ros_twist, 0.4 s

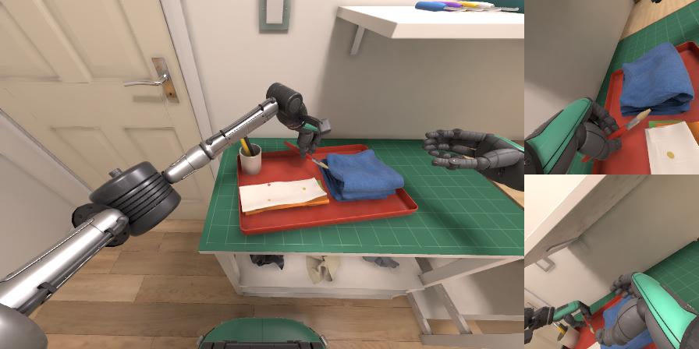R 458 -364 225, 41 88 -26, 91 -42 0, 73, tips 15 3 124, 21 91 125, 4 91 125, -13 91 121, -27 93 108. L 598 -142 98, 1 -2 -100, -61 79 -2, 9, tips 15 -30 125, 21 -55 126, 4 -54 126, -13 -55 121, -27 -50 109. Base. Head 0 36. Camera 170 0 455, 68 0 -73, 0 -100 0

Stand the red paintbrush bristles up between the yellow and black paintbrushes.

right_twist: {linear: {x: 0.000, y: 0.000, z: 0.000}, angular: {x: 0.00, y: 0.00, z: 0.00}}
right_gripper: {position: 0.073}
right_thumb: {thumb_x: 0.000, thumb_y: 0.000, thumb_z: 0.000}
right_index: {index_x: 0.000, index_y: 0.000, index_z: 0.000}
right_middle: {middle_x: 0.000, middle_y: 0.000, middle_z: 0.000}
right_ring: {ring_x: 0.000, ring_y: 0.000, ring_z: 0.000}
right_little: {little_x: 0.000, little_y: 0.000, little_z: 0.000}
left_twist: {linear: {x: -0.009, y: 0.029, z: 0.039}, angular: {x: -0.27, y: 0.21, z: 0.27}}
left_gripper: {position: 0.000}
left_thumb: {thumb_x: -0.004, thumb_y: 0.001, thumb_z: 0.001}
left_index: {index_x: 0.001, index_y: 0.004, index_z: -0.001}
left_middle: {middle_x: 0.000, middle_y: 0.000, middle_z: 0.000}
left_ring: {ring_x: 0.000, ring_y: 0.000, ring_z: 0.000}
left_little: {little_x: 0.000, little_y: 0.000, little_z: 0.000}
cmd_vel: {linear: {x: 0.000, y: 0.000}, angular: {z: 0.000}}
head: {pan: 0.00, tilt: 0.00}
